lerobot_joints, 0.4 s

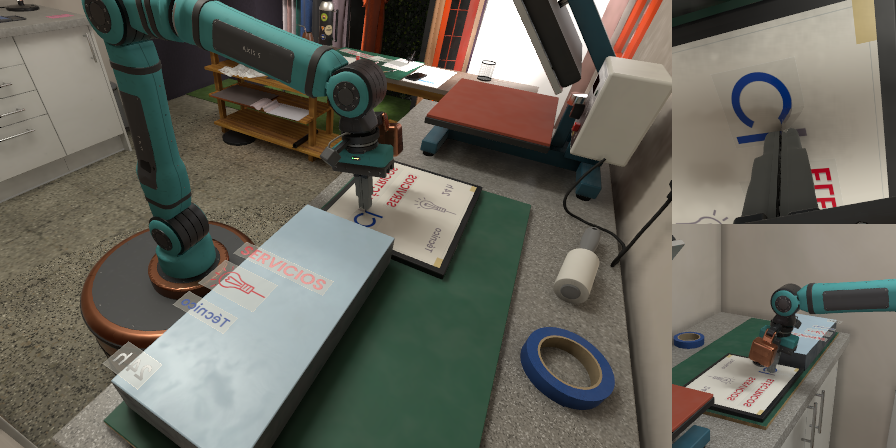R joints 18 -3 104 0 69 -88, 634 -183 49, 17 -6 -98, -93 33 -18, 0. Camera 652 -794 474, -9 77 -63, 99 16 5
{"j1.pos": 17.6, "j2.pos": -3.3, "j3.pos": 103.8, "j4.pos": -0.5, "j5.pos": 68.8, "j6.pos": -87.7, "grip.pos": 0}

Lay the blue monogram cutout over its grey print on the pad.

{"j1.pos": 17.7, "j2.pos": -3.2, "j3.pos": 103.9, "j4.pos": -0.1, "j5.pos": 68.9, "j6.pos": -87.9, "grip.pos": 36}
